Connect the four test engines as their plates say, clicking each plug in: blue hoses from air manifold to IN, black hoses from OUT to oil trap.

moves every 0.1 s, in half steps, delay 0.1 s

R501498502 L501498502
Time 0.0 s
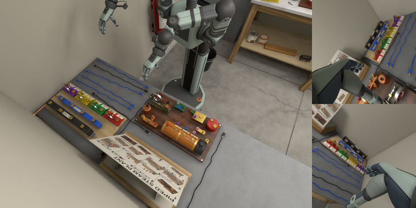C559 R424654476501600500425501434081t513490603i518589604m503590605r489590602e505603520 L485671403500600499575501566081t513510603i518411604m503411605r489410602e571608433

Lm500501500
Li498500500m500516499r500509501
Li496500500m500537488r500536496
R501500504 Li496500500m501547468r502554473
Li497500500m502536463r502544457
Lm501516473r502521462
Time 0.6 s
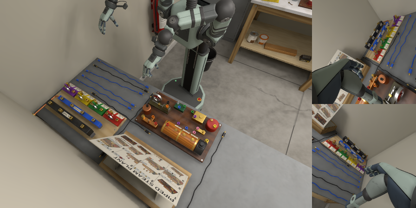C559 R424654476501600500425501434081t513490603i518589604m503590605r489590602e505603520 L485671403500600500575501566065t513510603i514411604m504455585r490457588e571608433

Lm501504488
Lm500501495
Lm500500496r500499496
Rm500499500 Lm500500497r500499496
Ri498500500m500484499r500491501
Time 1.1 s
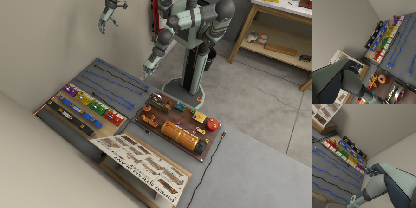C559 R424654476501600500425501434081t513490603i518589604m503590605r489590602e505603520 L485671403500600500575501566061t513511603i513411604m505463563r491467557e571608433

Ri496500500m500463488r500464495
Ri496500500m501453468r502446473
Ri497500500m502464463r502457456
Rm501484473r502480460
Rm501496488
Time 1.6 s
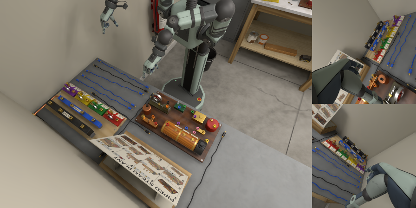C559 R424654476501600500425501434061t513490603i513589604m505538572r491534569e505603520 L485671403500600500575501566061t513511603i513411604m505463563r491466555e571608433

Rm500499494
Rm500500496r500500498
Rm500500497e495496510
Re492490525
Re490486535
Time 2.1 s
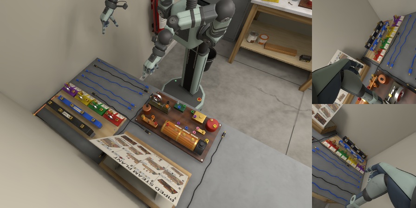C559 R424654476501600500425501434061t513489603i513589604m505537563r491534556e505603521 L485671403500600500575501566061t513511603i513411604m505463563r491466555e571608433

Re487486537
Re484488537
R501504504t500503501i500497501e485492529 L503502503499500498500t500497501i500503501
R500510506t500506501i500494501e491498511 L506508500497500497500t500494501i500506501
R498522510501500502500t500509501i500491501e496502495 L509516498493500495500t500491501i500509501
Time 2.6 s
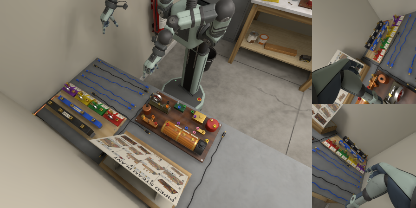C559 R424655476501600500425501434059t513491604i513587604m505537562r491534556e503599531 L485672403500600499575500566059t513509604i513413604m505463563r491466555e571608433

R495534515504500505500t500511500i500490500e497504490 L515526495489500491500t500489500i500510500
R491550521504500505500t500511500i500490500e495506485 L522536495485500486500t500489500i500510500
R489562528505500506500t500511500i500490500 L527546495480500483500t500489500i500510500
R487574534508500506500t500511500i500490500 L534558494477500480500t500489500i500510500
R488580539511500509500t500511500i500489500 L543566498475500477500t500489500i500511500
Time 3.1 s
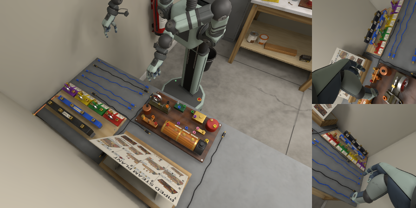C559 R422668481497600504425500434034t513507605i513571605m505537562r491534556e502600529 L491682401512598486575501566034t513493605i513429605m505463563r491466555e567607434

R494580539515500514500t500510500i500489500 L551568501474500475500t500490500i500511500
R498576541517500517500t500509500i500495500e501512467 L559570507472500474500t500491500i500505500
R504570541518500518500t500502500i500496500e497508481 L563566512472500477500t500498500i500504500
R511566543523500520500t500503500i500497500e497508484 L563562515476500478500t500497500i500503500
R514564544525500523500t500503499i500495499r500500499e499510480 L556554516479500481500t500497499i500505499
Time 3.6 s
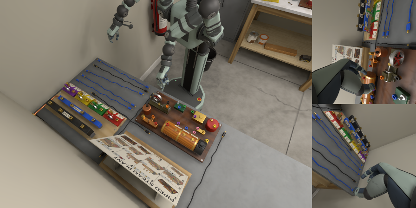C559 R420689492483597519425500434017t513519605i513560605m505537562r491534556e502603522 L506700401533587462575500566017t513481605i513440605m505464562r491466555e556608440

R515560542526500525500t501520494i502481494m500500498r500500498e496514474 L547542515484500485500t501480494i502519494m500500498r500500498
R515558539526500525500t500501500i499500500m500500501r500500499e491518468 L539534512487500488500t500499500i499500500m500499500r500500501
R514552538525500523500t501511498i501491498m500500499e484520466 L526522506491500492500t501489498i501509498m500500499r500500499
R512544532523502520500t500491503i499509503m500500501r500500501e480522467 L515512505495500494500t499509503i498491503m500500501r500500501
R509536526516500515500e478522469 L507504505i499494502
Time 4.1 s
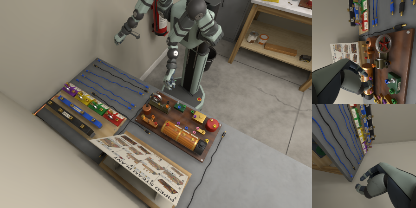C559 R423704504464584541425500433001t513529603i514550603m505536562r491534555e500606515 L516709403542577452575500566002t513471603i514450603m505463562r491466555e543612445

R510528521512500511500e482520473
R507518515509500508500e486516480
R505510509505500506500t499499500e490512488 Lt500501500i500499500
hold
hold
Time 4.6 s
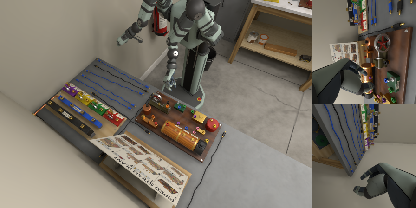C559 R425710508457577548425500433013t513521605i513557605m505536562r491534555e496611510 L516710403543576452575500566013t512479605i513443606m505463562r491466555e542612445

hold
hold
hold
L503500500
R503498503 L504500502
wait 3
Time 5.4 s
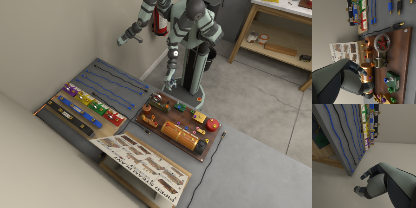C559 R425709508457577548425500434013t512521605i513557605m505536562r491534555e497611510 L517710403543577452575500566013t512479605i513443606m505463562r491466555e542612445

Re490500503 L501498502
R501500502e476496515
Re466494524
Re470496520
hold
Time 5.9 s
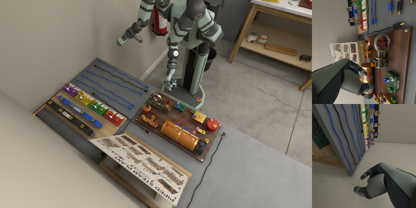C559 R425710508457577548425500434013t512521605i513557605m505536562r491534555e493610513 L517710403543576452575500566013t512479605i513443606m505463562r491466555e542612445

hold
hold
B501499501
B504494504
B511486509
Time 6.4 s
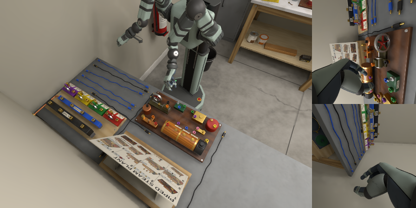C559 R424709508457577548425500433013t512521605i513557605m505536562r491534555e491609514 L517710403543577452575500566013t512479605i513443606m505463562r491466555e542612445

B518476514
B525466520
B531459525
B536455528
B539451531
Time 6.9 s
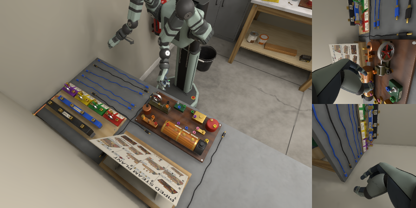C559 R405710502454577545430500428013t512521605i513557605m505536562r491534555e474610513 L505710405546576455570500571013t512479605i513443606m505463562r491466555e529613448

B540449532
B539449532
B538451531
B534456528
B530462524
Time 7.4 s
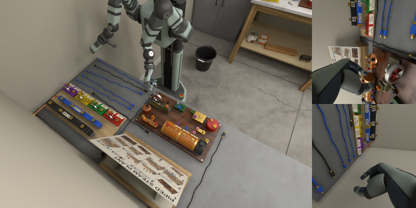C559 R375710490449577539439500421013t512521605i513557605m505536562r491534555e442609509 L485710404551576461561500579013t512479605i513443606m505463562r491466555e505612450

B525468520
B518477514
B510486509
hold
hold
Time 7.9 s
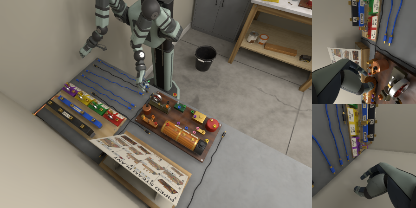C559 R360710482447577536444500417013t512521605i513557605m505537562r491534555e425609504 L475710403554576464557499582013t512479605i513443606m505463562r491466555e491612450

hold
hold
hold
hold
hold
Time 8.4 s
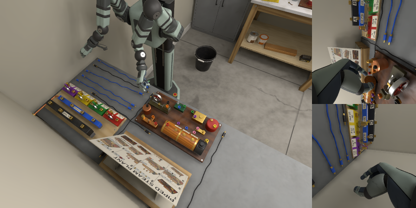C559 R361710482447577536444500417013t512521605i513557605m505537562r491534555e424609504 L476710403553577464557500582013t512479605i513443606m505463562r491466555e491612450

hold
hold
hold
R495506494 L493504498
R488512486e468512490 L480512496
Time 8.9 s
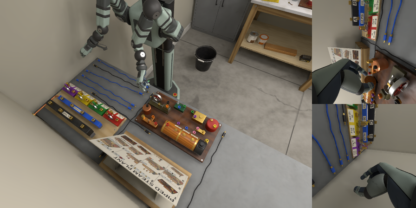C559 R361710482447577536444500417013t512521605i513557605m505537562r491534555e424609504 L476710403553577464557500582013t512479605i513443606m505463562r491466555e491612450

R478522474500498500500e449520486 L464522489500498500500
R469532461e449532475 L450530485
R461542452500496500500 L438538480500496500500
R457544444500496500500 L430544476
R456546443500496500500 L427546476498496501500
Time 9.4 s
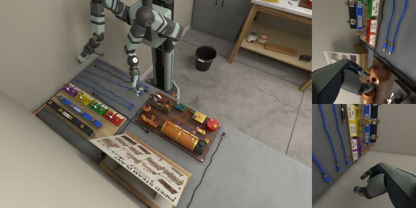C559 R353718472446577535446500416013t512521605i513557605m505537562r491534555e414616499 L463718399554576465555499584013t512479605i513443606m505463562r491466555e481620448

R456546443500496500500 L428546477e452570481
R459546446500496500500 L432546479500498500500e464574473
R463546450 L438546480501498502500e469576474
R473546462498496501500 L453544485e475570480
R484544475 L470544489498498501500e477562488
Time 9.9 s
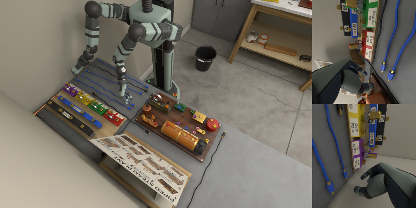C559 R341731457446577534448501415013t512521605i513557605m505537562r491534555e404631490 L444730393555577467552499585013t512479605i513443606m505463562r491466555e469638443

R492538488 L486540496
R499532496 L496532501
R502522499 L501522502
R503514500 L503514500
hold
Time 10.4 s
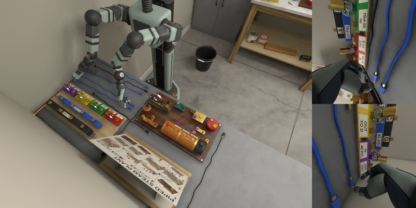C559 R339740454445577533449500414013t512521605i513557605m505537562r491534555e401641486 L441739392555576467552500585013t512479605i513443606m505463562r491466555e465649442

L501502502
hold
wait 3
L503496500
hold
L504498502
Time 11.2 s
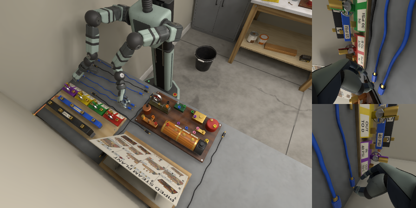C559 R339741454445577533449500414013t512521605i513557605m505537562r491534555e401642486 L441740392555577466552500585013t512479605i513443606m505463562r491466555e465650442

R504498502
hold
hold
R501506502 L502506499
R500514503 L503514497500502500500e501522489
R498522504 L502520499e504528483
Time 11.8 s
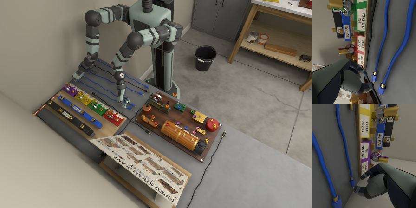C559 R340741454445577533449500414013t512521605i513557605m505537562r491534555e401642485 L441740391555577467552500585013t512479605i513443606m505463562r491466555e465650442

R500526503501502502500 L502524499e504528486
R501520502 L503520500
R503514500500500500500 L503514500
L503506500
L503502503
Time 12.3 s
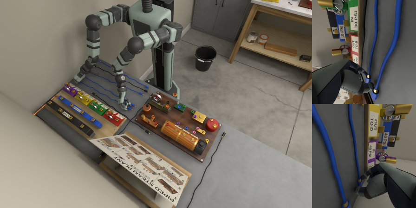C559 R339747455445576534448500415013t512521605i513557605m505537562r491534555e400647484 L441746391555577466553500585013t512479605i513443606m505463562r491466555e465656439

R501500502
hold
hold
Ri499501500
Rt501505500i500497500 Lt500496500i500505500
R501502502t500506500i500495500 Lt500494500i500506500
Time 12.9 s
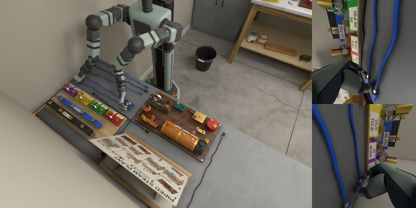C559 R339747455445576533448500414013t512521605i513557605m505537562r491534555e400648484 L441746391555576466553500585013t512479605i512442606m505463562r491466555e465656439

L503502500i501507500
Rt501506500i501494500 Lt500494500i501508500
Rt501506500i501493500 Lt500495500i501509499
Rt501506500i501493500 Lt500495500i501510499
Ri501491499 Lt500498499i501508498
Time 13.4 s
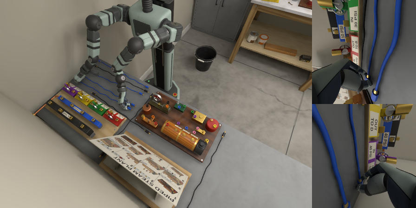C559 R339747455445576533448500414004t512529605i513553607m505536562r491534555e400648484 L441746391554576465553501585004t512471605i513448607m505463562r491466555e465656439

Rt501510497i502487496m500500499r500500499 Lt502489496i503515495m500500499r500500499
Rt502519492i504479491m500500497r500500498 Lt503480491i505524489m500500497r500500497
Rt504526487i506472486r500500497 Lt504474488i506528486
Rm500500497 Lt503475488m500500497
Rt504525488i505471486m500500497r500500498 Lm500500497r500500498
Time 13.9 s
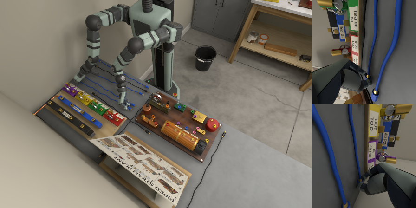C559 R339747455444576533448499414000t512531604i513551606m505537560r491534553e400648484 L441746390555576465553501585001t513470604i513450606m505463560r491466553e465656439

Rr500500498 Lt503476489r500500498
Rm500500497r500500498 Lm500500497r500500498
hold
Rm500500498r500500498 Lm500500498r500499498
Rm500500498r500501498 Lm500500498
hold
Lm500500498r500499498
R505498503m500501498r500501498 L504500505
R505492503500502497500 L501494504501500502500
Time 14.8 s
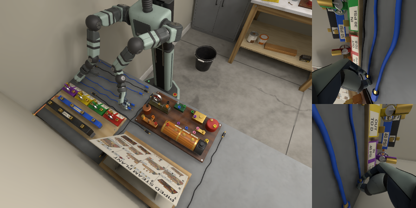C559 R339747455444576533448499414000t512531604i513551606m505537554r491535549e400648484 L441746390555576465553501585001t513470604i513450606m505463554r491465548e465656439

R506480500496502495500 L501482504502498506500
R506466498493502495500t502519493i504478491r500501499 L501466502502496509500t503479491i505524489m500499499r500499499
R509458495489504493500t501512496i502485495 L503458497502494514500t501486495i503517493
R513454494484508490500 L508456493501492520500t501488496i503515495
R516454491480510486500i503485495 L515456487502490524500
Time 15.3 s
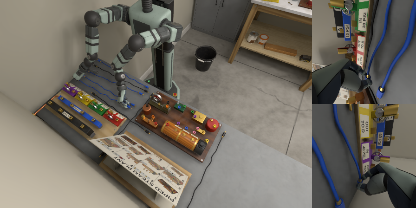C559 R340742454448580531446498416002t512530605i513551606m505538553r491536547e400641486 L441740391551580468551502586002t513470604i513450606m505462553r491464547e468650438

R518458487476512484500 L521460482503488529500i502514495
R518460484474514482500 L526466478503488531500
R518462484473514481500 L526468475503486534500
R523464483472514479500 L526468475503486534500
R524466485470514481500 L526468478503486534500
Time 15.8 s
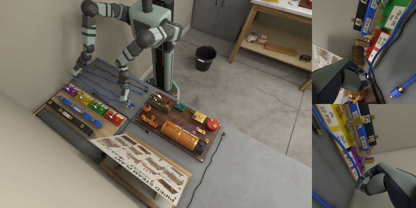C559 R345731449464592516436489424002t512530605i514551606m505538553r491536546e397631495 L445731386530592475539512591003t512471604i513450606m505462553r491464546e482639431

R528466481472512482500 L523468480503486534500
R533468477473512481500t503513496 L518470482503486534500
R536470474473514481500 L516470481503488534500e567494477
R539470472472514479500 L514470483503488534500
R541470471470514481500 L514472483503486534500
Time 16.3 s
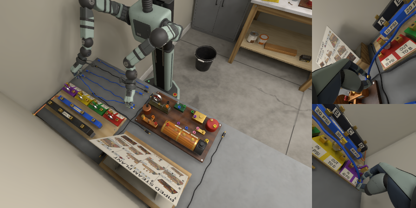C559 R353723443482598495425482437002t512530605i514551606m505538553r491536546e395624502 L449723380502598481522519596003t512471604i513450606m505462553r491464546e501633424

R541470471472514482500 L513472484503486534500
R542474472472512482500 L511472485503486534500
R543476471473512481500 L511474488505486533500
R545476467472514479500 L510476487503486534500
R548478467470514481500 L507478489503486534500
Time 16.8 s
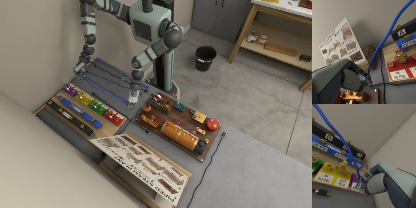C559 R364715433497595470414482452002t513530605i514551606m505538553r491536546e395621505 L451715375473595483503519598003t512471604i513450606m505462553r491464546e517633421

R549482466472514482500 L507480489503486534500
R548482467473512481500t503514495 L505480490503488534500
R546482461473512481500 L502482493503488534500
R542482456474512482500 L493486495503488531500
R534484444476512484500 L480494501502488527500
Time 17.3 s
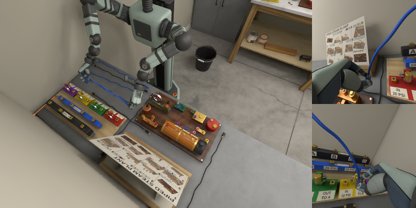C559 R377710422507584446406487468002t513530605i514551606m505538553r491536546e397622503 L452710372446582481486513598003t512471604i513450606m505462553r491464546e529636420

R524484430477510485500 L464500504502490524500
R516488418481508487500 L452506509503492521500
R508488408484508490500 L444510511501492520500
R502490407488506492500 L443514507500494516500
R490494411489504493500t503516494i501483493 L448516497500494513500
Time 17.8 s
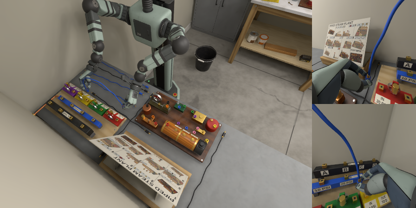C559 R383706401511571430403494478002t513530605i514551606m505538553r491536546e401630492 L441710373431569478475506597003t512471604i513450606m505462553r491464546e523640417

R478500419490504495500t504519493i502480492 L457518487501496510500t503487495
R467508428t504521492i503478491 L465520475500498506500
R468512441496502498500t503524490i504477490 L474522472500500503500
R471512457t503526488i504474487 L480522477500500503500
R481510474t503527488i503472486 L488518486
